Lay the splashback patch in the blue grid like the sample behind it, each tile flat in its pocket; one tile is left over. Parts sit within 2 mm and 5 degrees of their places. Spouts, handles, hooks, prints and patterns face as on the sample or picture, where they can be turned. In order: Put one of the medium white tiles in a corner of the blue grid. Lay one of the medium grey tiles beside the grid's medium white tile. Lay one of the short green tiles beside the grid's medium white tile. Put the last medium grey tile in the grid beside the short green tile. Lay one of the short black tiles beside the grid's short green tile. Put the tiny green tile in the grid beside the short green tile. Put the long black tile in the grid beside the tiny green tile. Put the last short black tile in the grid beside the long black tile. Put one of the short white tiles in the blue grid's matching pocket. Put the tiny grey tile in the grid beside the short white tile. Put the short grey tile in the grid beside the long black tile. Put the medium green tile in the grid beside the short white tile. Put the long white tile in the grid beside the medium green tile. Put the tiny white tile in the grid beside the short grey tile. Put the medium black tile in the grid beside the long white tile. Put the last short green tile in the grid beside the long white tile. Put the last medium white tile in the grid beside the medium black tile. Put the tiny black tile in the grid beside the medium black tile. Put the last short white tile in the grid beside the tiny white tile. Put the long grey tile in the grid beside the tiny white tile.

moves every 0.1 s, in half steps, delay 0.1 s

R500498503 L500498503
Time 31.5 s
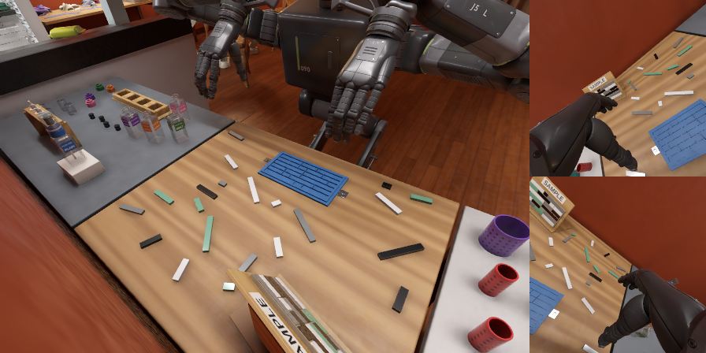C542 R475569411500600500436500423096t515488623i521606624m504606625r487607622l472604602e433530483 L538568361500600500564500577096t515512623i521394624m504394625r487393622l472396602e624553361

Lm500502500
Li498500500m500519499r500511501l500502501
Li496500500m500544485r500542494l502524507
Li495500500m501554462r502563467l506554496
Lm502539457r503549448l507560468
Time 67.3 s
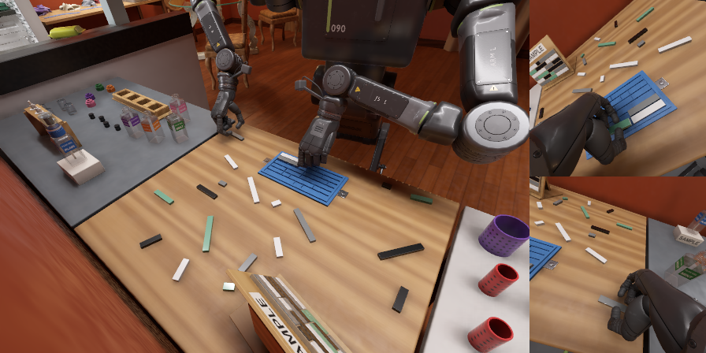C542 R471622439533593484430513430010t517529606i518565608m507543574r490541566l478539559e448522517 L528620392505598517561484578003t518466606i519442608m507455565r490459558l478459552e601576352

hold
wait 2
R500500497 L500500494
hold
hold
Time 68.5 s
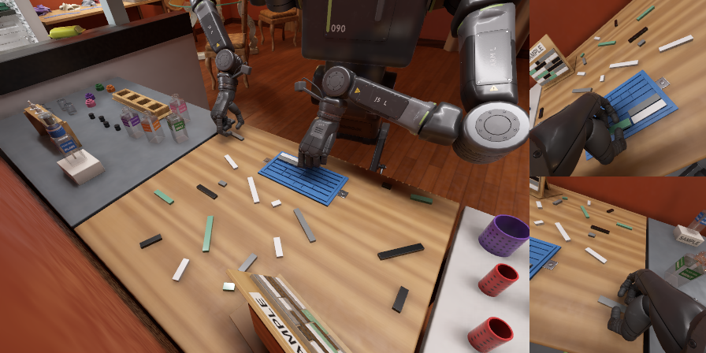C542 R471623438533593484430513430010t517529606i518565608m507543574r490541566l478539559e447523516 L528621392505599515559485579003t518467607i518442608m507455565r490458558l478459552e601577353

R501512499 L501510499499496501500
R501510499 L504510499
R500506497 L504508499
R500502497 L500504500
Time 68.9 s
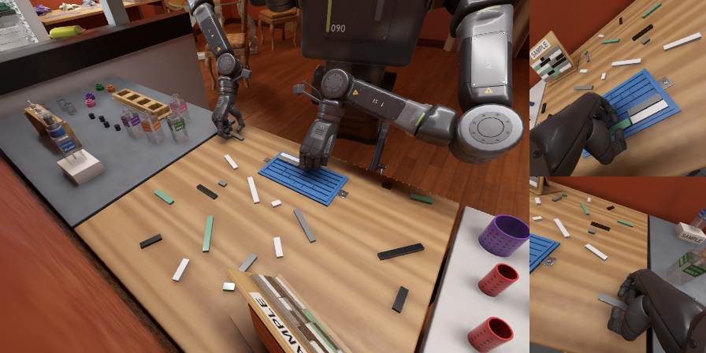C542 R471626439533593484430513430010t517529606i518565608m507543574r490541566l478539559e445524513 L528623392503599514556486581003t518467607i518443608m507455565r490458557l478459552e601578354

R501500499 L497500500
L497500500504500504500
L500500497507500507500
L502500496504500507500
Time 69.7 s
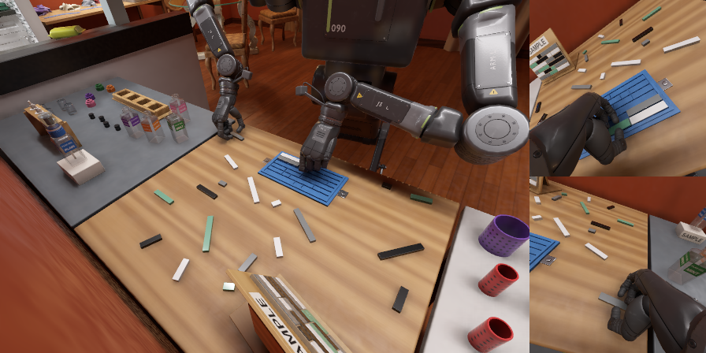C542 R471626439533593484430513430010t517529606i518565608m507543574r490541566l478539559e445524513 L527624392499598517557486581003t517467607i518443608m507455565r490458557l478459552e604578353

hold
hold
Rt500503500i500497500 Lt501497498i501503498
Rt500505500i500495500 Lt500499500i500501500
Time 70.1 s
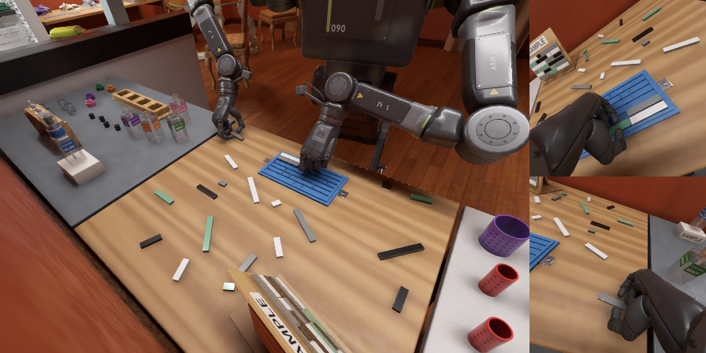C542 R471626439533593484430513430009t517530606i518564608m507543574r490541566l478539559e445524513 L527623392499598517557486581003t517467607i518443607m507455565r490458557l478459552e604578353

Ri500495500 Lt500501500i500499500
Ri501495500 Lt500502500i500498500
Ri501495500 Lt500503500i500497500
Rt500498500i500499500 Li499495500m500501504r500500502l500500502
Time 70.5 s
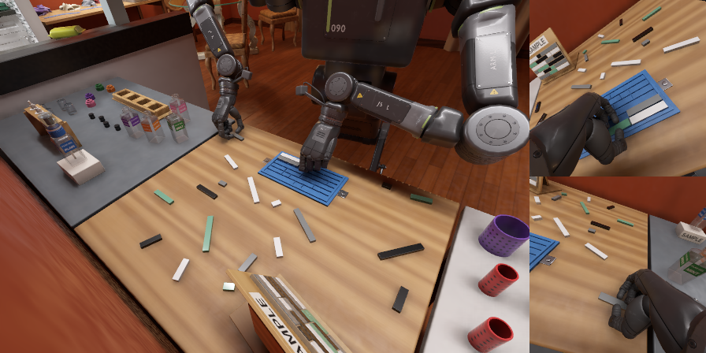C542 R471626439533593484430513430002t517534607i518559608m507543574r490541566l478539559e445524513 L527624392499598517557486581005t518468607i519441607m507455565r490458557l478459552e604578353

Rt500500498i500498498m500500499r500500499 Lt500501499m500501506
Rt500502498i500497497m500500497r500500497l501500497 Lt500500499m500501507r500502506l501501505
Rt501504498i501495498 Lm500500505
Rm500500497r500500497 Lt500499500r500500503l500500503
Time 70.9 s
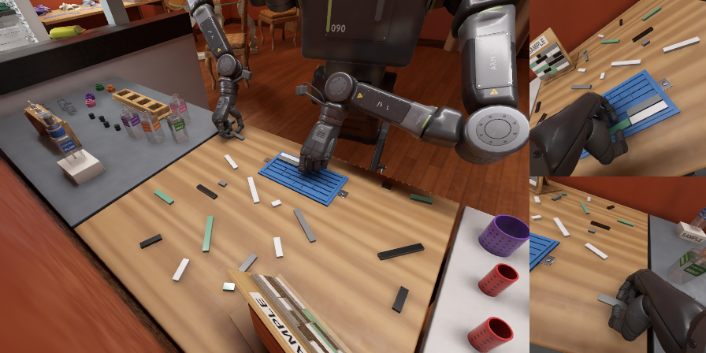C542 R471626439533593484430513430003t518533606i518558608m507543572r490541563l479539557e445524513 L527623392499598517557486581008t518470606i518437608m507457572r490459563l479460557e604578353

Rm500500497r500500497l500500498 Lm500500502r500500502l500500502
Rm500500497l500500498 Lr500500502
Rm500500497r500500497l500501498
Lr500500501
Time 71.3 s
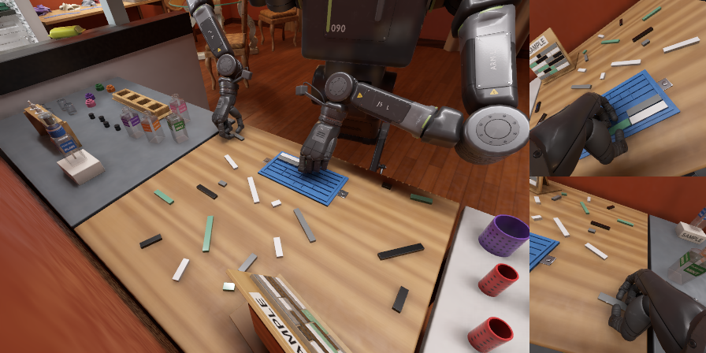C542 R471626439533593484430513430003t518533606i519558608m507543569r490540560l479540555e445524513 L527623392499598517557486581008t518469606i518437608m507457574r490459565l478460559e604578353

Rt500503498m500500497r500501498l500501498 L501496499494504497500l501501501
L503492503485510490500
L498490513481512488500
Rm500501499r500501499 L491494525486508494500e449500509
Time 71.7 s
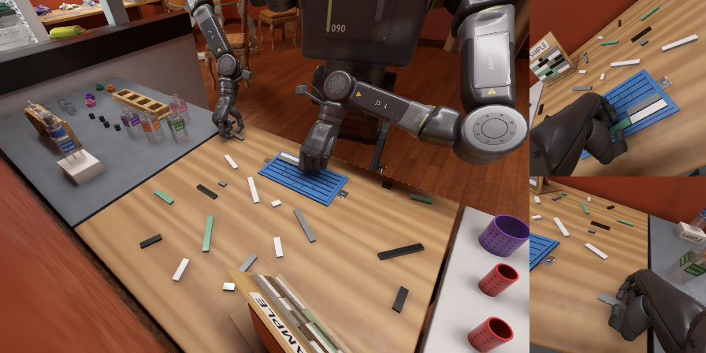C542 R471626439533593484430513430003t518533606i519558608m507543565r490541558l478541553e445524513 L528622393505599509561490579007t518469606i518437608m507457574r490459566l479461560e599577354

L483496535
L483498538499500501500
L486502529
L494506514
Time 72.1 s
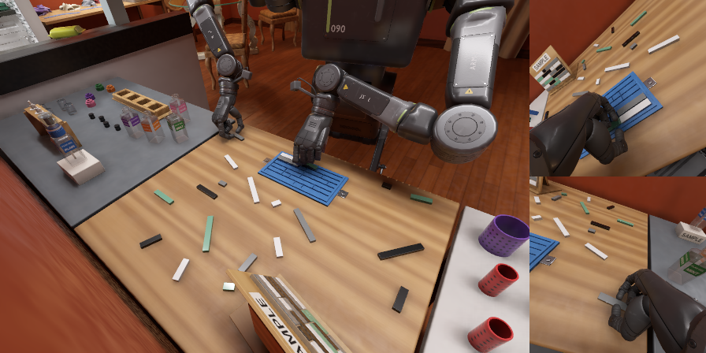C542 R471626439533593484430513430003t518533606i519558608m507544565r490542557l478541552e445524513 L525622399505600506562492578007t518469606i518437608m507457574r490459566l479461560e591580358

L500506500
L506504495
L509500492
L507500493
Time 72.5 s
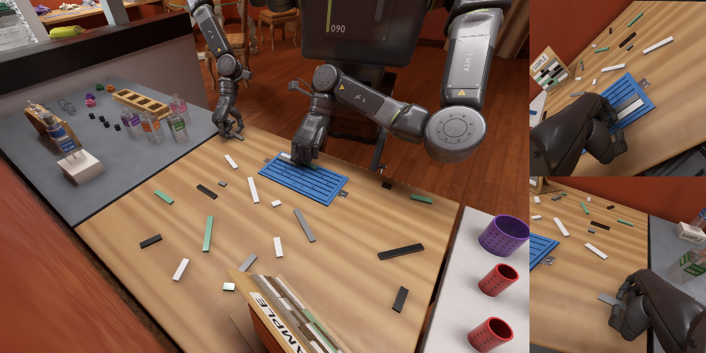C542 R471626439533593484430513430003t518533606i519558608m507544565r490542557l478541552e445524513 L525623400505600506562492578007t518469606i518437607m507457574r490459566l479461560e592580358

L506498489
L508492479i500500501
L511492468
L516496461503500497500
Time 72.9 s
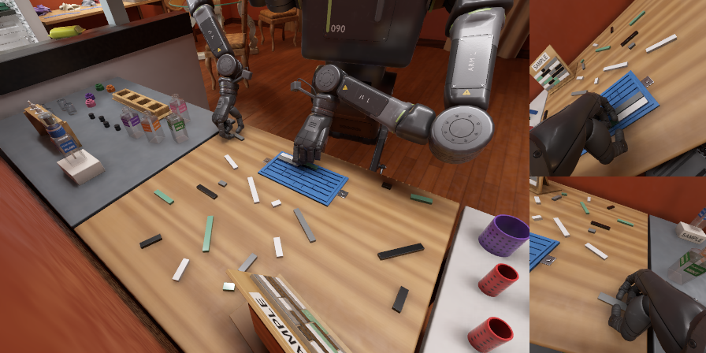C542 R471626439533593484430513430003t518533606i519558608m507544565r490542557l478541552e445524513 L526622397505600506562492578007t518469606i518437608m507457574r490459566l479461560e595579356

L514500468
L508500482
L502500493
hold
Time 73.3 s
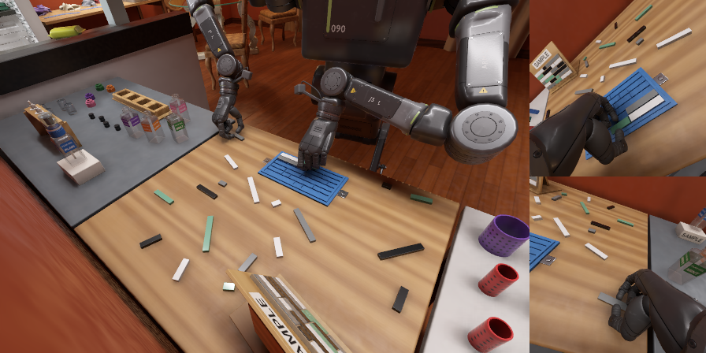C542 R471626439533593484430513430003t518533606i519558608m507544565r490542557l478541552e445524513 L528622392506600507562490578007t518469606i518437608m507457574r490459566l479461560e598577353

hold
R500490497 L501490499t500502500i500499499e495492494
R502482496 L502482496
R503476486 L505476487500506500500i500499500
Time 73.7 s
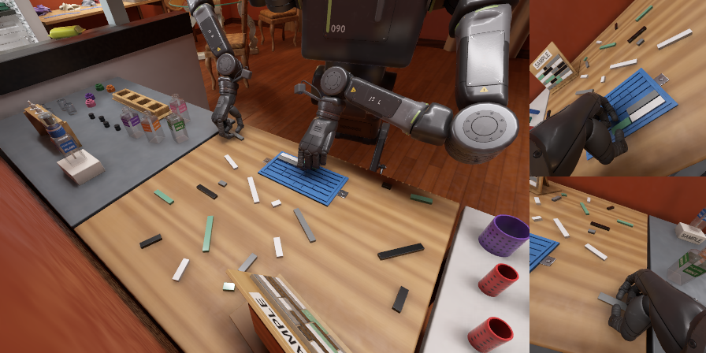C542 R471624439533593484430513430003t518533606i519558608m507544565r490542557l478541552e446523514 L528621392506600507562491578009t518470606i518436607m507457574r490459566l479461560e598576353

R505474470 L509478475501512499500
R509472445501498499500 L516482450501524499500
R514474421 L521492426501534499500
R526478396501496499500 L526496402501546499500e602426454
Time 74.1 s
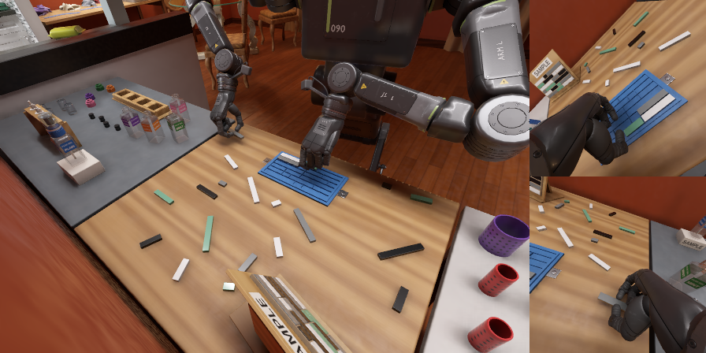C542 R472619429534593485430514429003t518533606i519558608m507544565r490542557l478541552e443526509 L531617383508599506573490567010t518471606i518436608m507457574r490459566l479461560e607568346

R536484380503496500500t499503498i501495497 L532498388503554500500e615414462
R548492376503496500500 L536498380503558500500e610410471
R558496383503496500500 L538500380501558499500e590416485
R575498392501494499500 L538500380501558499500
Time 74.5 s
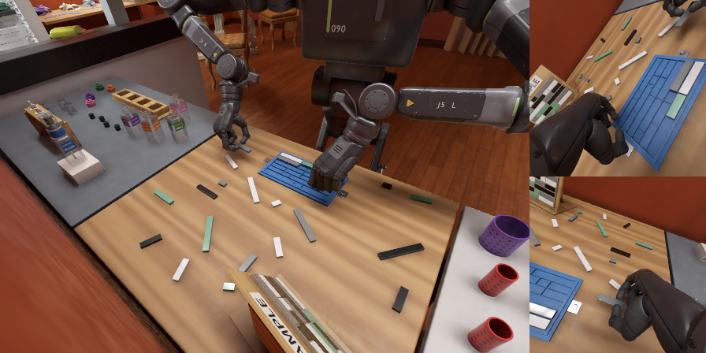C542 R481617404535593488433516428003t518533607i519558608m507544565r490542557l478541552e433538483 L538618359512599504593488534010t518471606i518436608m507457574r490459566l479461560e629551340

R586498404501494499500 L535498382501558501500e544422492
R593498424501496499500 L532496391501554501500
R593496441503496500500e524544374 L529494399500548500500
R596498457503496500500e533540382 L527498406500548500500
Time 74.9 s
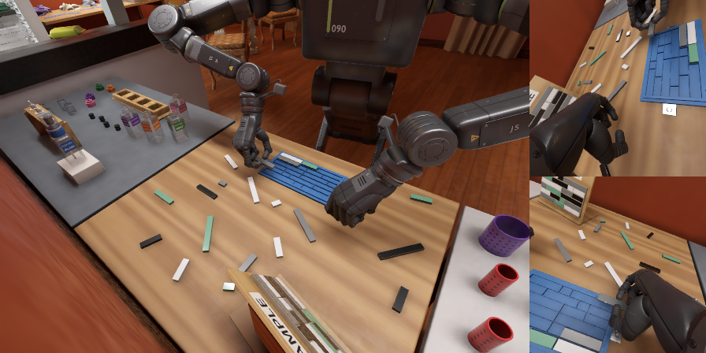C542 R499617388536593491435517426003t518533607i519558608m507544565r490542557l478541552e435549454 L544617336513599500599487497010t518471606i518436608m507457574r490459566l479461560e634538338

R603498467501496499500e545542387 L529498405500550500500e494516500
R606500478501496499500e553546396 L530498406500550500500
R611498487501496499500e566546401 L530502403500552500500
R609498494501496499500e573546411 L529506405499550499500
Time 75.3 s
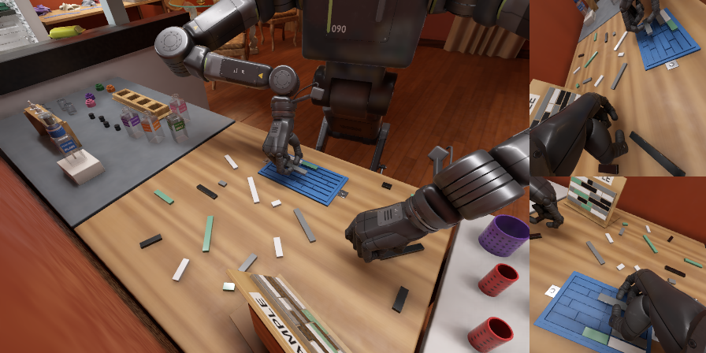C542 R521617382536593493438519424003t518533607i519558608m507544565r490542557l478541552e446558432 L550618315512599496592487463010t518471606i518436608m507457574r490459566l479461560e631542338

R595504502e569542430 L524508417497544500500
R575512507501498499500e558538451 L521512434497536500500
R551512508e541528470 L514512457499524499500
R530510505e525518485 L509510475499514499500
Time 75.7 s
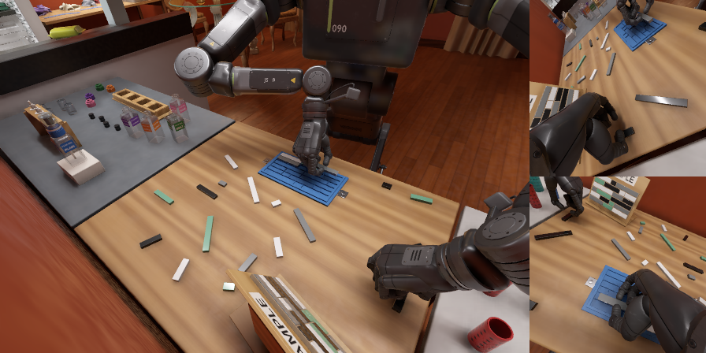C542 R538619382537593495439520423003t518533607i519558608m507544565r490542557l478541552e458566420 L554620301510599493580487441010t518471606i518436608m507457574r490459566l479461560e620546337

R511506503 L503506489
R503504503 L500502497
hold
hold
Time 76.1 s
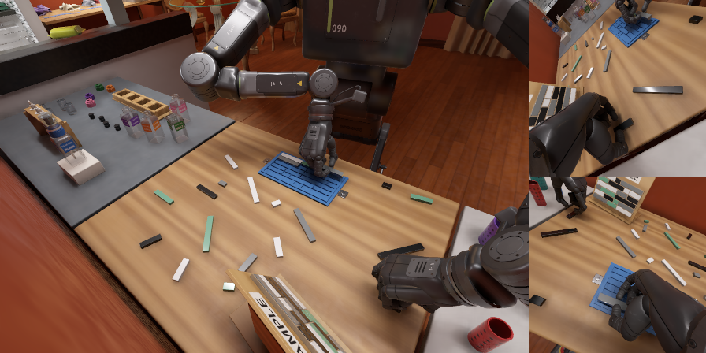C542 R539621382537593495439520423003t518533607i519558608m507544565r490542557l478541552e460567420 L555622299510599492578487439010t518471606i518436608m507457574r490459566l479461560e617546337

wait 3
R498498504 L498496504
R497498506 L498496507
hold
hold
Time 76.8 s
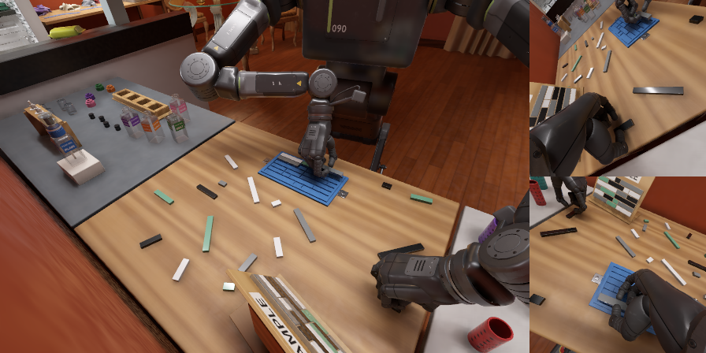C542 R539621383537593495439520423003t518533607i519558608m507544565r490542557l478541552e459567420 L555621299510599492578487439010t518471606i518436608m507457574r490459566l479461560e618546337

hold
R500502503496502504500 L500506503500502500500
R500504506491506505500 L500512503
R500508506 L500516503
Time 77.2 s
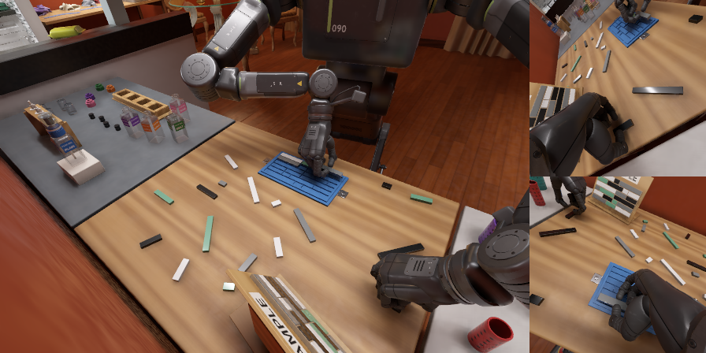C542 R539621383535593492437517424003t518533607i519558608m507544565r490542557l478541552e460568420 L555623300510599492578487439010t518471606i518436608m507457574r490459566l479461560e617547337

R500508503 L500512503
R500508503 L500508503
R500506503 L499504501
R501502501
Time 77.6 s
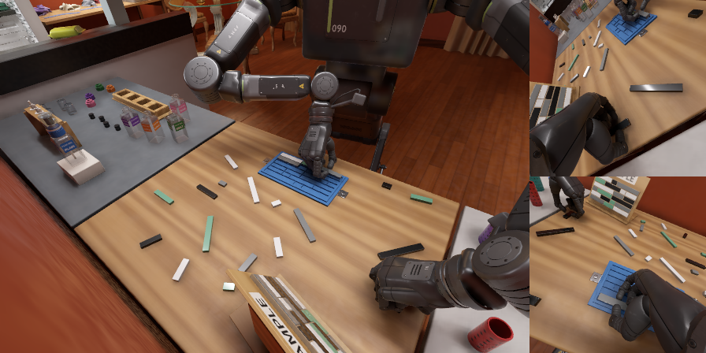C542 R539623383535593491437516424003t518533607i519558608m507544565r490542557l478541552e461569421 L555625299510599492578487439010t518471606i518436608m507457574r490459566l479461560e616549338

R503500500
R501498501497500497500 L500498503
R499498501496500496500
hold
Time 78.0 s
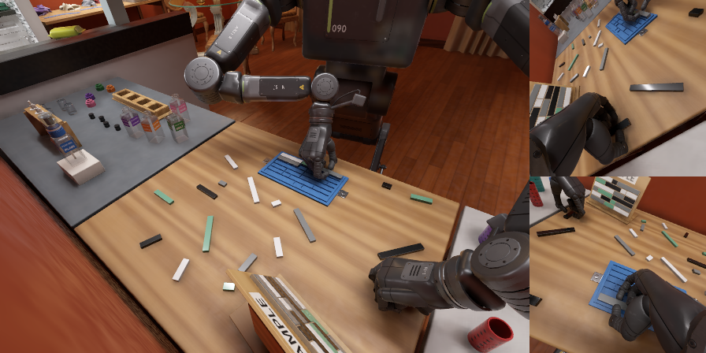C542 R539623383536593489437516424003t518533607i519558608m507544565r490542557l478541552e460570421 L555626300510599492578487439010t518471606i518436608m507457574r490459566l479461560e616549338

R497500500499500499500
R499500501499500499500
hold
hold
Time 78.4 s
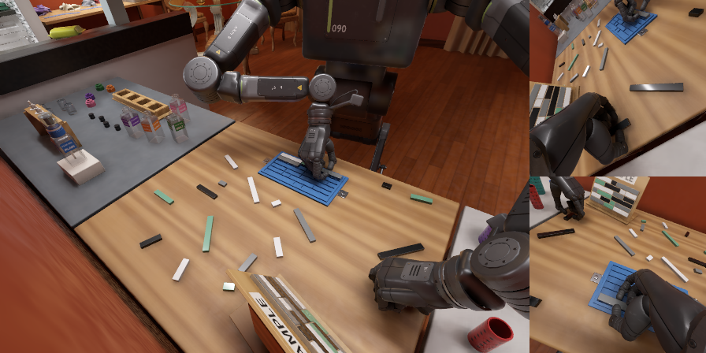C542 R539624383537592489437516424003t518533607i519558608m507544565r490542557l478541552e460570422 L555626300510599492578487439010t518471606i518436608m507457574r490459566l479461560e616549338

hold
Rt500502499i500497499 Lt500495500i500505500
Rt501500500i500499500
Rt500499500i500501500 Li501505500
Rt500498500i500502500 Lt500498500i501505500
Rt500497500i500503500 Li501505500
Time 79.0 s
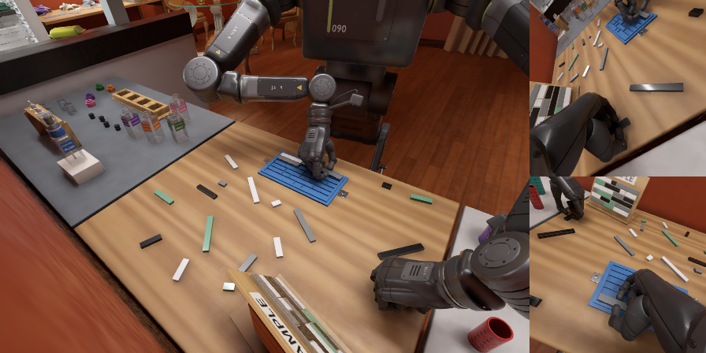C542 R539624383537592489437516424004t518533607i519558608m507544565r490542557l478541552e460570422 L555626300510599492578487439002t518466607i518441608m507457574r490459566l479461560e616549338

Rt500498500i500505500m500499504r500500502l500500502 Lt500502499i500501499
Rm500500506l500500503 Lt500498497i500502497m500500498r500500498l500499498
Ri499502499m500500506r500499506l500499503 Lm500500497r500500497l500500497
Rm500500505r500500504 Lt501496499i501503499m500500497
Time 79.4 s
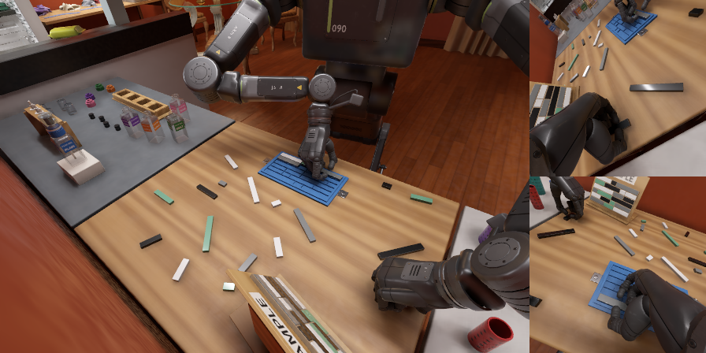C542 R539624383537592489437516424008t518530607i518563608m507544569r490542559l478541555e460570422 L555626300510599492578487439003t518467606i518442607m507456573r490459565l479461558e616549338

Rr499501503l500500502 Li501505499m500500497r500500497l501500498
Rr500500502l500500502 Lt500497499m500500497r500500497l501499498
Rm499500501 Lm500500497l500499498
Rl501500501 Lt500496498m500500497r500500497l500500498
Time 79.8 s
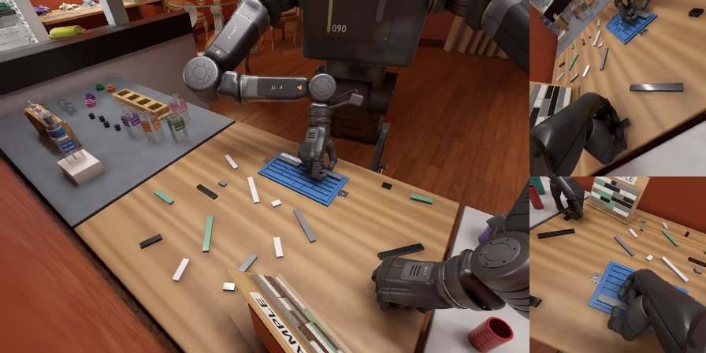C542 R539624383537592489437516424008t518530607i518563608m507544573r490542564l478540557e460570422 L555626300510599492578487439002t518467607i519442608m507456569r490459561l479460555e616549338

R499498501501500501500m500500501r500499501l501500501 Lm500500497l500500498
R501498501507498513500e515492475
R503498500513494523500r500499501l500499501 Lm500499498r499499499l500499499
R504498499516492529500
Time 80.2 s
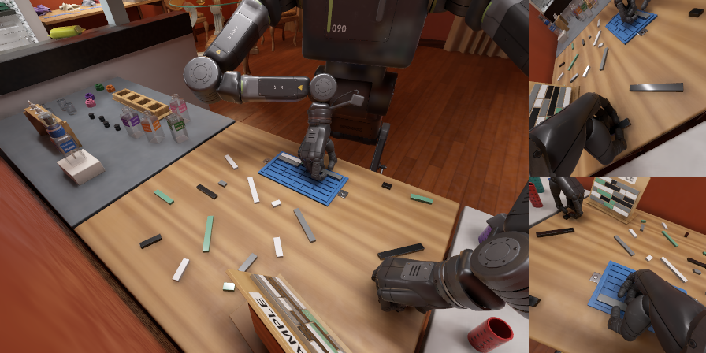C542 R539624383532594492437515424008t518530607i518563608m506543574r490540565l479540558e463569418 L555625300510599492578487439002t518467607i519442608m507456566r490460559l479460553e616549338

R504498499517494530500
R506498500517494530500e547490451 Lr500499499l500499499
R503498500515494527500
R499498499509496519500
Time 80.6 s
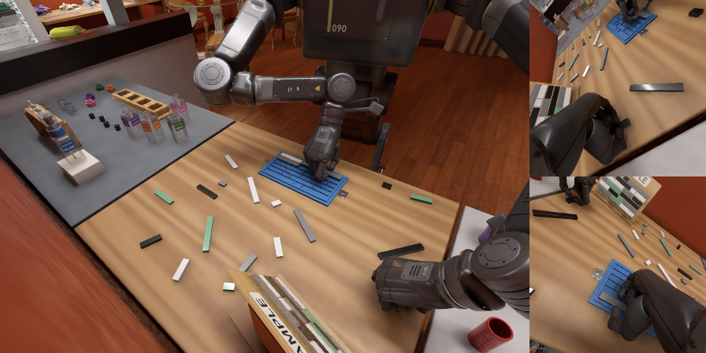C542 R539624383512599505438511422008t518530607i518563608m506543574r490540566l478539559e472567409 L555626300510599492578487439003t518467607i519442608m507455565r490458558l478459552e616549338

R496498498
hold
R499498501
R503498506
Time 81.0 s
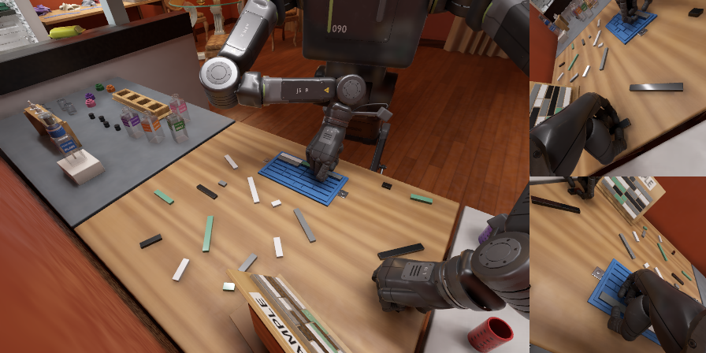C542 R538624382506599508438510422008t518530607i518563608m506543574r490540566l478539559e473566407 L555626300510599492578487439003t518467607i519442608m507455565r490458557l478458552e616549338

R505498509
hold
hold
R500498503
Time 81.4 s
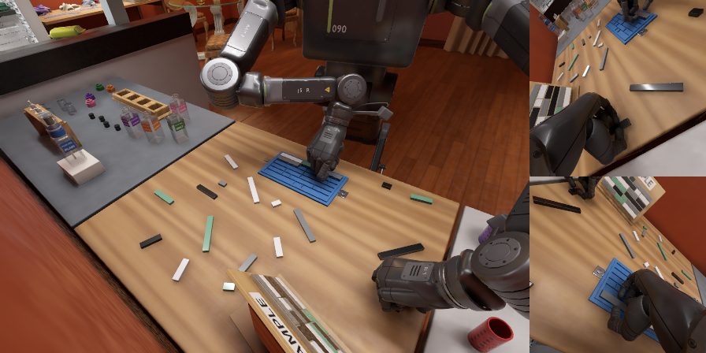C542 R539624383506599508438510422008t518530607i518563608m506543574r490540566l478539559e474567407 L555626300510599492578487439003t518467607i519442608m507455565r490458557l478458552e616549338

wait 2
R500490503t500499500i500501500 L500490503
R499482501 L498482504
R487476498500498500500 L497474511500496500500
R471474492500496500500 L493470525500488500500
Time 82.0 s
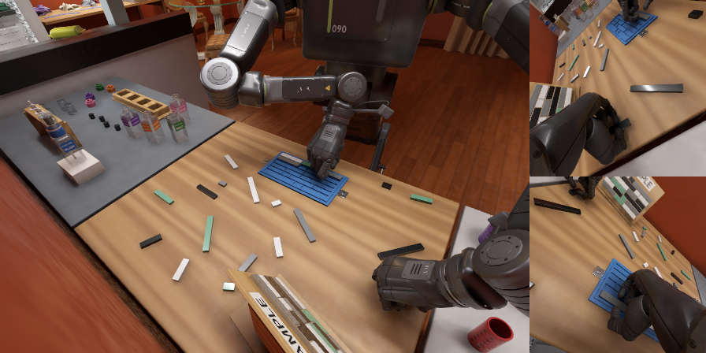C542 R539622383506599508438510422010t518529607i518564608m506543574r490540566l478539559e473566407 L555624300510599492578487439003t518467607i519442608m507455565r490458557l478458552e618547337

R443476482500492500500 L486470546499476499500
R417480473499488501500e422446531 L479472566499464499500
R394486457499484501500e408436548 L473478588499452499500
R380492445499480501500e406434563 L469484602497444497500
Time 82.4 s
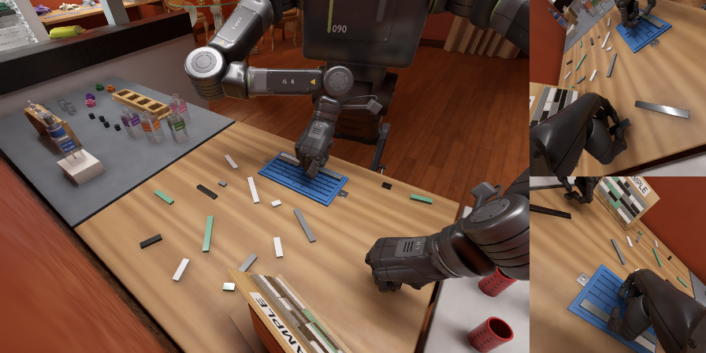C542 R526618378505600508444510418010t518529607i518564608m506543574r490540566l478539559e458556414 L552618310513599493588486455003t518467607i519442608m507455565r490458557l478458552e629542338

R385498435499478499500e421442562 L468492606499444499500
R395498431499480499500e442450552 L468494601500446500500
R407498423499480501500e462462535 L472498597501448499500
R417496416499480501500e478468520 L473498594500448497500e490506498
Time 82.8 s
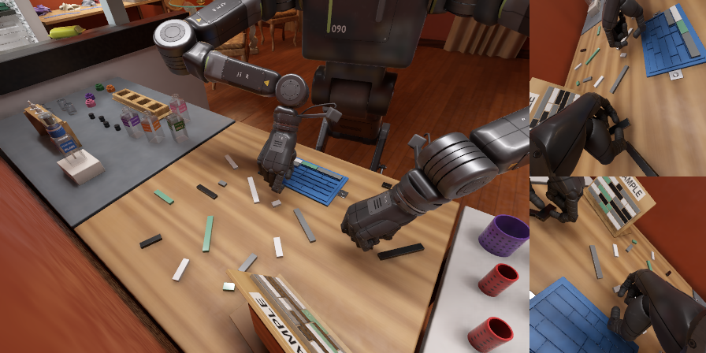C542 R501617363504600509458509410010t518529607i518564608m506543574r490540566l478539559e446546424 L545617333516599498599484496003t518467607i519442608m507455565r490458557l478458552e633537338

R423498408497480500500e491474505 L472500597500448497500
R427498395497478500500e505480485 L469500599499444499500
R435498380497478500500e520486465 L466498605499440499500
R445498371497478500500e537492446 L465498606500438497500
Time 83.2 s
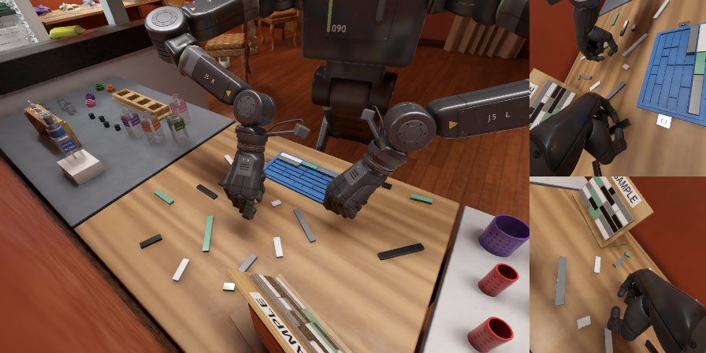C542 R487617344502600508471509405010t518529607i518564608m506543574r490540566l478539559e446541422 L540617351518598503594482528003t518467607i519442608m507455565r490458557l478458552e626544338

R458498367497478500500e553500434 L465496606500438497500
R472502376497480500500e565510429 L469498605500440497500
R485506393497484500500 L474500595499446499500
R494510423497488503500 L479504580499456499500
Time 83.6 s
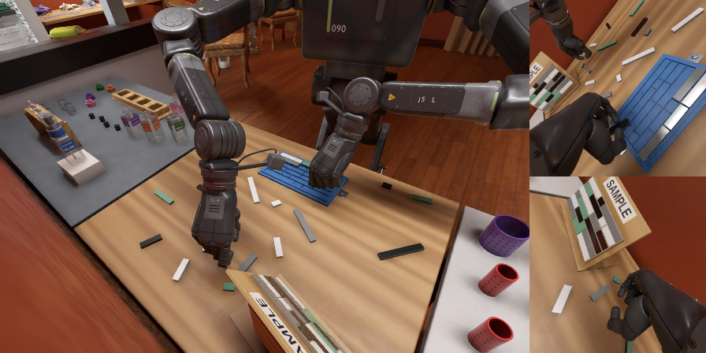C542 R478618318502600508485508402010t518529607i518564608m506543574r490540566l478539559e458542408 L533617373516598511574480564003t518467607i519442608m507455565r490458557l478458552e607556340

R500514450499492501500 L484508562500466497500
R505514473499496501500 L489510541501476499500
R505512485 L495512524501486499500
R504510493 L500508511
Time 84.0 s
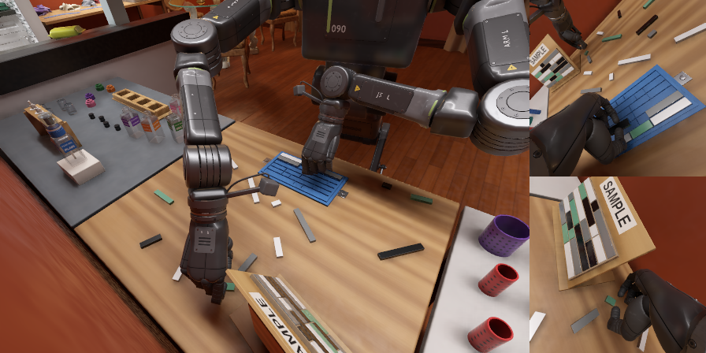C542 R477620308501600507490507401010t518529607i518564608m506543574r490540566l478539559e466546403 L530619384514598515558480579003t518467607i519442608m507455565r490458557l478458552e597564345

R503504500500500500500 L500504503
R503500503
L501500501
R501498501
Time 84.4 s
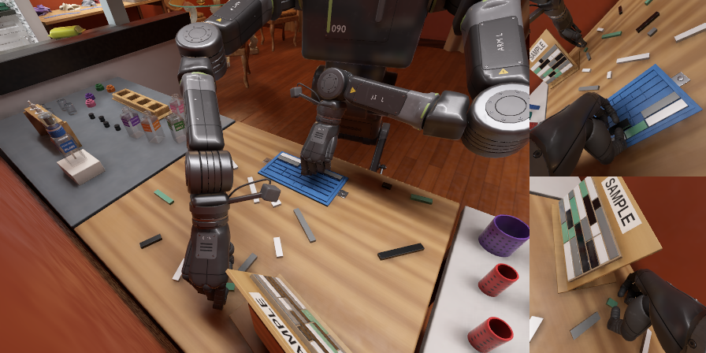C542 R477622308501600507490507401010t518529607i518564608m506543574r490540566l478539559e467547402 L530620385515598515557479580003t518467607i519442608m507455565r490458557l478458552e597564346

hold
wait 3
R503498503
L503498500
hold
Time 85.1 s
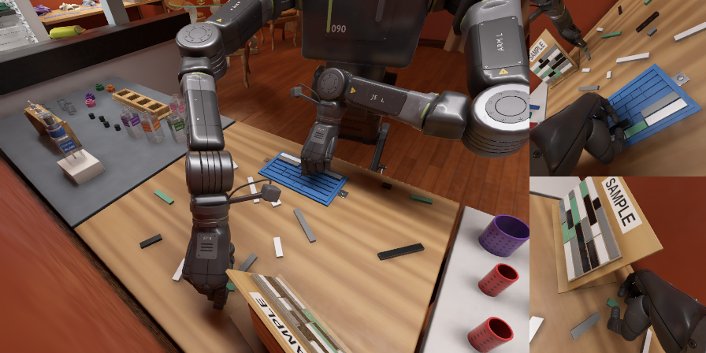C542 R477622308501600507490507401010t518529607i518564608m506543574r490540566l478539559e467547402 L530620385515598515557479580003t518467607i519442608m507455565r490458557l478458552e597564346

hold
hold
R501504501 L501506501497500503500
R503510500 L503514500496498504500
R503514500 L504514502
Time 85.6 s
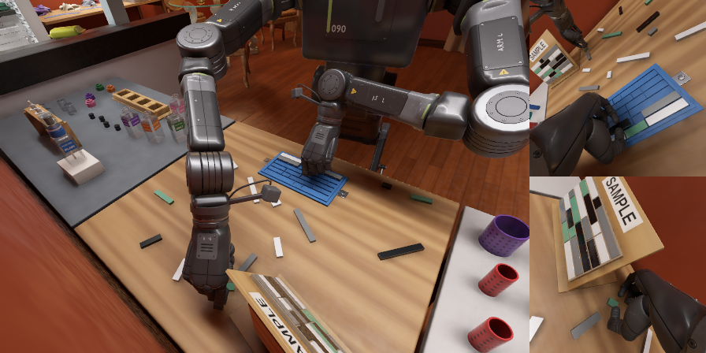C542 R477623308501600507490507401010t518529607i518564608m506543574r490540566l478539559e467548402 L530622385513598514557481580003t518467607i519442608m507455565r490458557l478458552e598565346

R501512501 L504508502
R501508501 L500504503
R501504501 L497500503
L497500503503500506500
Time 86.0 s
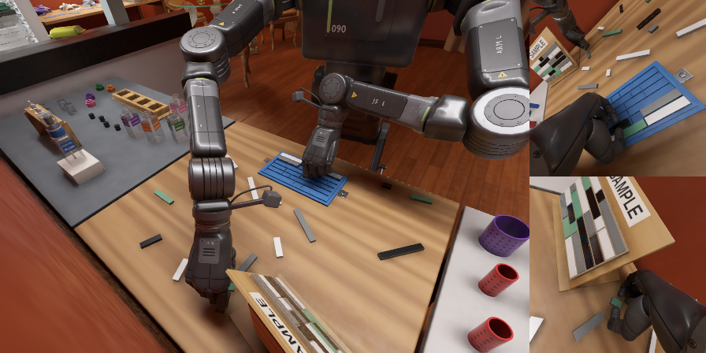C542 R477625308501600507490507401010t518529607i518564608m506543574r490540566l478539559e469549402 L530623385513598513556482581003t518467607i519442608m507455565r490458557l478458552e598566346

L500500500505500509500
hold
R501498501 L501498499503500503500
hold
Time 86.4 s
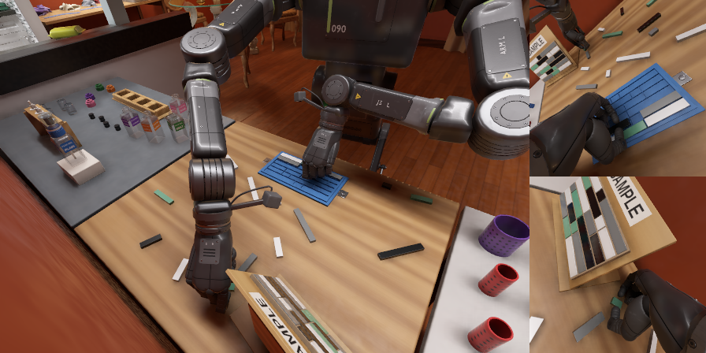C542 R477626308501600507490507401010t518529607i518564608m506543574r490540566l478539559e469549402 L530623385509598516557482580003t518467607i519442608m507455565r490458557l478458552e601567346

hold
hold
Rt500505500i501495500 Lt500498499i500502499
Lt501500500i500501500
Ri500495500 Lt500501500i500499500
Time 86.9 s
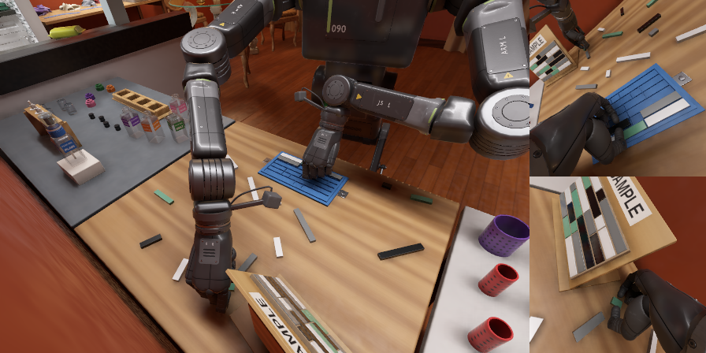C542 R477626308501600507490507401004t518533607i518561608m506543574r490540566l478539559e469549402 L530623385509598516557482580003t518467607i518442609m507455565r490458557l478458552e601567346

Rt500502500i500495500 Lt500502500i500498500
Ri500495500 Lt500503500i500496500
Rt500498499i500499499 Lt500503500i500495500m500500501r500500501l500501501
Rt500502498i501498498m500500498r500501498l501500499 Lt499501500i499496500m500501505r500500502l500502504
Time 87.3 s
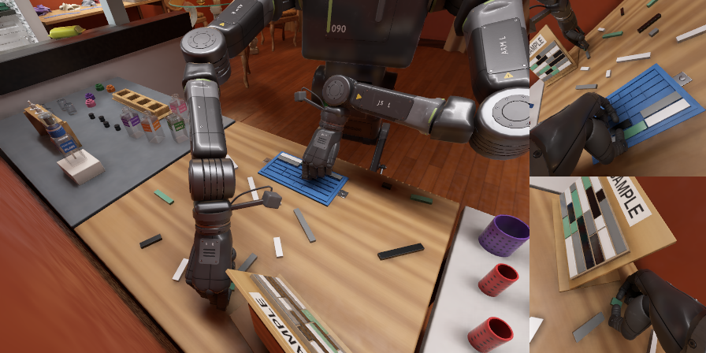C542 R477626308501600507490507401003t518533607i518558608m506543574r490540566l478539559e469549402 L530623384509598516557482580008t518470607i519438609m507455565r490458557l478459552e601567346

Rt500503498m500500497r500500497l501500497 Lm500501507r500501506l500500503
Rt500504498i500497499m500500497 Lt500499500i500500499l500500503
Ri500496498m500500497r500500497l501500497 Li500500499m500500504r500500503l500500503
Rm500500497r500500497 Lr500500502l500500502
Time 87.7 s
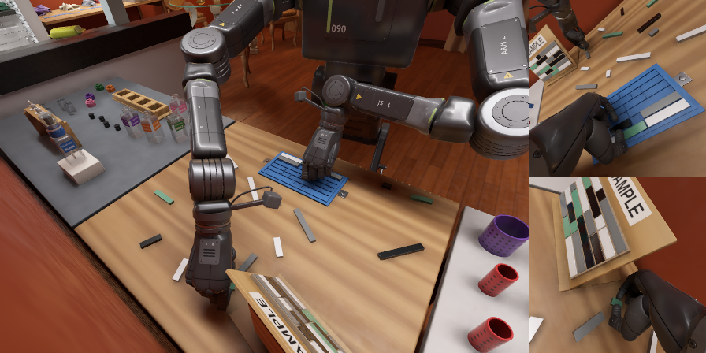C542 R477626308501600507490507401003t518533606i518558608m507544571r491540562l479539556e469549402 L530623385509598516557482580008t518470607i518437608m507456572r490459563l478460557e601567346

Rm500500497l500500498 Lr500500502
Rm500500497r500500497l500501498 Lm499500501l501500501
R501496501 L501498501t500501500i500499500r500500502
R501490501m500500497r499501498l500501499 L501490501m500500501r500501501
